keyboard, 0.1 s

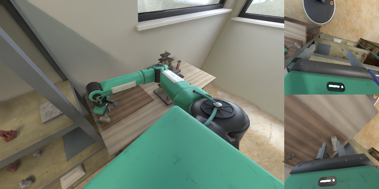R -220 534 311, 0 100 0, -12 0 -99, 34. L -382 256 -66, 0 100 0, -75 0 -66, 110. Base. Head -41 48. Camera 1477, 0 75 67, 100 0 0

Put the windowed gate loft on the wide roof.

R> a4 f9 s3
